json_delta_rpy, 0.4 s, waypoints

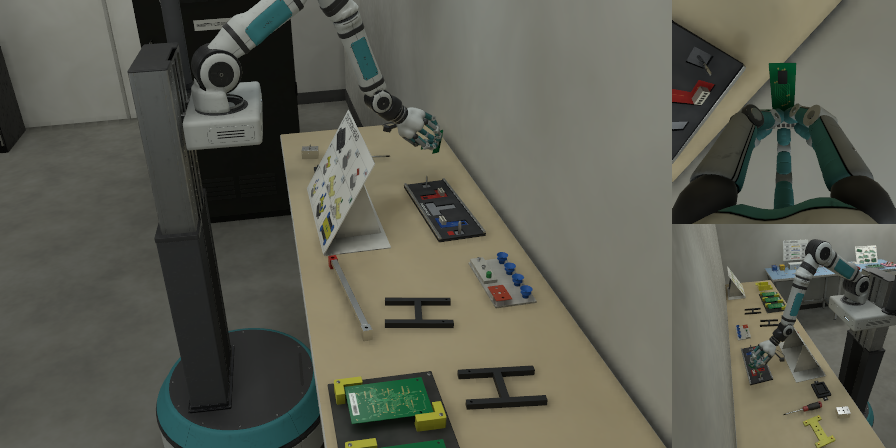R 700 171 160, 74 19 -65, 67 -12 73, 15, tips 0 -12 146, 11 -4 146, 13 17 146, -8 11 147, -22 -8 146. Base. Camera 228 -1739 977, 6 87 -50, 99 -10 -5

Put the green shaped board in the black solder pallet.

{"arm": {"position": {"x": -2.6, "y": -75.1, "z": -2.9}, "rotation": {"roll": 25.1, "pitch": 15.4, "yaw": -30.0}, "grip": 0.00, "thumb": {"thumb_x": 1.0, "thumb_y": 11.0, "thumb_z": -6.0}, "index": {"index_x": -9.1, "index_y": 5.0, "index_z": -5.2}, "middle": {"middle_x": -9.9, "middle_y": -10.5, "middle_z": -7.4}, "ring": {"ring_x": 12.0, "ring_y": -16.7, "ring_z": -12.8}, "little": {"little_x": 13.4, "little_y": 5.0, "little_z": -6.4}}, "base": {"forward": 0.0, "left": 0.1, "turn_left": 0.0}}
